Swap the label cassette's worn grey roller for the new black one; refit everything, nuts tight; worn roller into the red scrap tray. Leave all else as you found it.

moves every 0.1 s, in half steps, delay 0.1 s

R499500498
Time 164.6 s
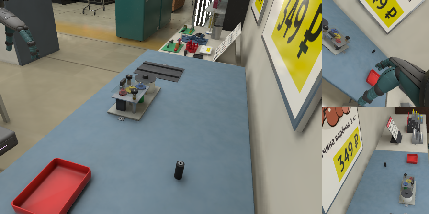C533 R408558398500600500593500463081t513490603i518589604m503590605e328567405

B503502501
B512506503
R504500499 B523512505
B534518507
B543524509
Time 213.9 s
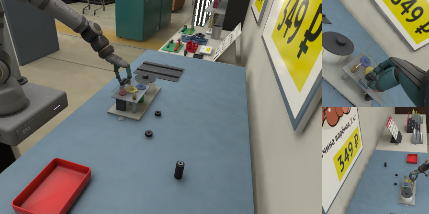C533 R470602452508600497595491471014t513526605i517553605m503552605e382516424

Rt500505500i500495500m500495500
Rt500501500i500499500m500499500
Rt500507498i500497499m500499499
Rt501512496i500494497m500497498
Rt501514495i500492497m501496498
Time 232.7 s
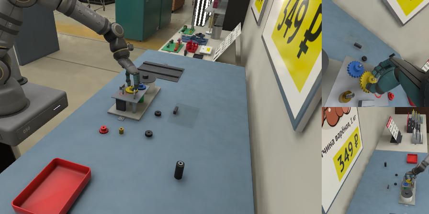C533 R479606448500600500568500427024t513521605i518557605m503558606e398523432

Rt500504500i500495500m500494500
Rt500504500i500495500m500494500
Rt500504500i500494500m500494500
Rt500499500i500500499m500494500
Rt500505499i500497499m500499499
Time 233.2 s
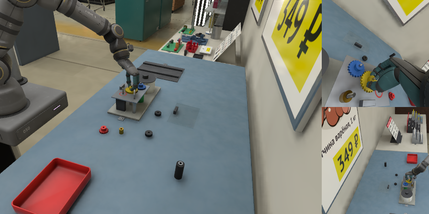C533 R479606448500600500568500427014t513524605i518552606m503550606e398523432

Rt501511497i500494498m500498498
Rt501513496i500493498
Rt501510497i500494498
Ri499494498
Rt500508498
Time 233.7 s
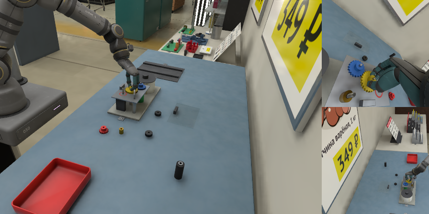C533 R479606448500600500568500427012t513526604i518552605m503550606e398523432

hold
R499490498
R499472498
R501452498
R503438495
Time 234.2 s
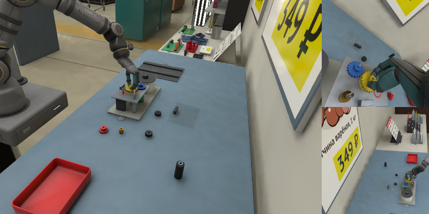C533 R479604448500600500568500427013t513526604i518552605m503550605e397523432

R512436484
R530446467
R554462446
R574480428
R583502417
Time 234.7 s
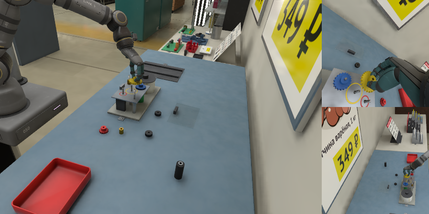C533 R483593444500600500568500427013t513526604i518552605m503550605e396522430

R582528415
R579552418t501510497i500493498m501497498
R574570424t501511497m501496498
R572580428t501512496i500492497
R568584430
